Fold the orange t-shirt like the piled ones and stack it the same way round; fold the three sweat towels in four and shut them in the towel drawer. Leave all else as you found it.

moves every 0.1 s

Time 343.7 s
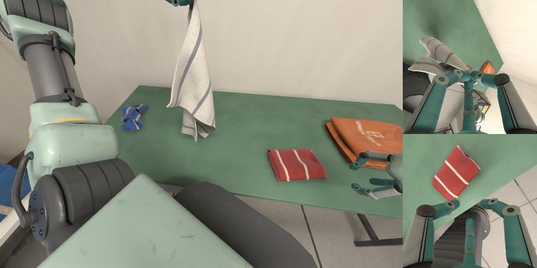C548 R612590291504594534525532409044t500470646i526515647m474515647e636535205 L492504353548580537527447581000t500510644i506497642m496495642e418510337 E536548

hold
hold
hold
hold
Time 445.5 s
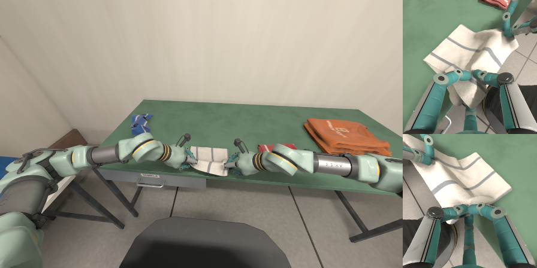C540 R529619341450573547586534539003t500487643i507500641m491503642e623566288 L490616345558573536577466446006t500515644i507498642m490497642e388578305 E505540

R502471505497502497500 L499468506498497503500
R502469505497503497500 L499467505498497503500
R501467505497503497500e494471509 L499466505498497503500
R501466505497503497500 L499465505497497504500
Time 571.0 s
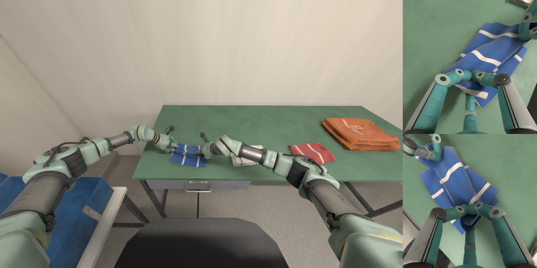C542 R500649374458577548591531528003t500490644i506497641m490506644e584597309 L462650386554577533578468446003t500511644i506499643m491495644e399582307 E500542

R499513484498503498500 L496511486499505503500
R499513484498503498500 L495511485499505503500
R499511486497503498500 L496510487499505504500
R499509488497503498500 L496508489499505504500
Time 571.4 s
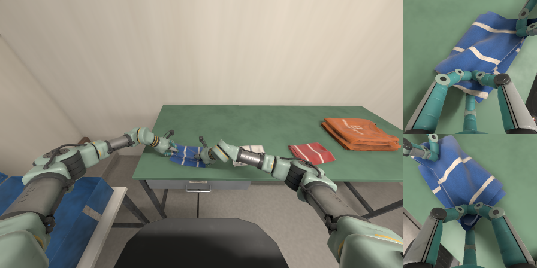C542 R499654370461579547592530524003t500490644i506497641m490506644e583600308 L461654382554579529576469443003t500511644i506499643m491496644e398583306 E500542

R500506491
L498501496
L499499498500501501500
R503499498
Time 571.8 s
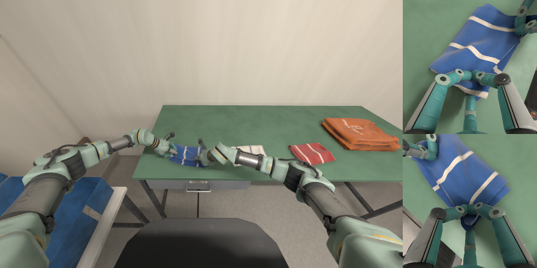C542 R499656368463580547593530522003t500490644i506497641m490507644e582601307 L461655381553581526575470440003t500511644i506499643m491496644e398583306 E500542

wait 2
R502498498500500499500t500523484i475490479m530482474 Lt500476484i473513476m530516473
R502498498499500499500t500508494i491499493m515491489 L498497499500500501500t500491493i489504491m515507489
Rt500489501i511510504m494503500 L498497499500500502500t500510501i510492502m494495500
R502497498498499499500t500483502i518517505m486508502 Lt500516502i518487504m486490502
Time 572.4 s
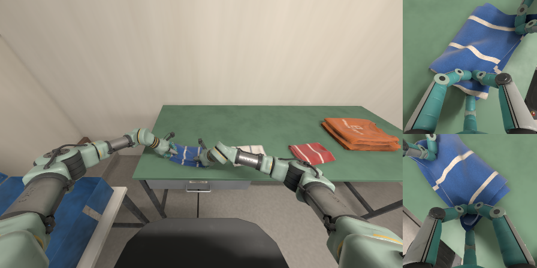C542 R499655368463581546593529522007t500487644i508498641m489507644e582600308 L460655380553581526575471440007t500514644i508499642m489495644e398583306 E500542

R502497498t500482503i520519506m485508502 L499496499499500502500t500517503i519485505m484490503
R501496498499499499500t500489502 Lt500510502i513491503m489493502
R501497498499499498500t500497501i504504502m496502501 L501496498499500502500t500503501i504497501m496498501
R500496498t500501500i499499500 L501496498t500499500
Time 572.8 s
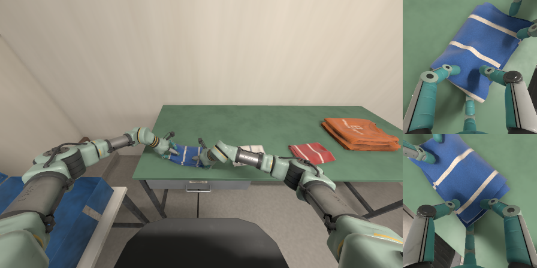C542 R499655368464582544593528523043t500470647i526516647m475515646e582599308 L460655380551582525575471441043t500529647i525485647m475485647e398582307 E500542

R500496498499499499500i498498500m501499500 Li499501500
R500496498499499499500 L501496498500500502500
L500496498
R501496498499499499500 L500496498499500502500
